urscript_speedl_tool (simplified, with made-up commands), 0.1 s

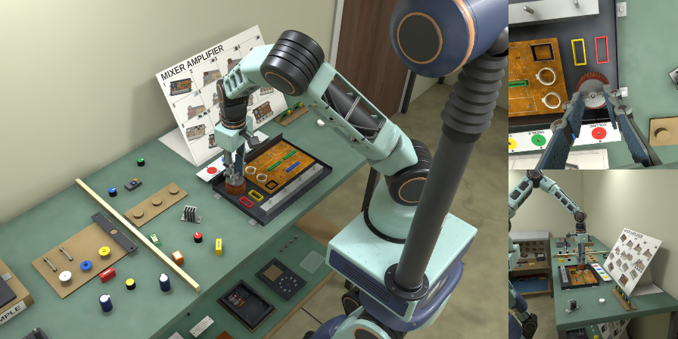R -47 987 1043, 0 100 0, -57 1 -82, 32. Base. Camera 1904, 0 68 73, 100 -1 0

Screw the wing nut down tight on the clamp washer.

speedl(in_tool([0.000, 0.000, 0.000, 0.03, 0.00, -0.01]), a=5)
rq_move(178)
set_base([0.000, 0.000, 0.00])
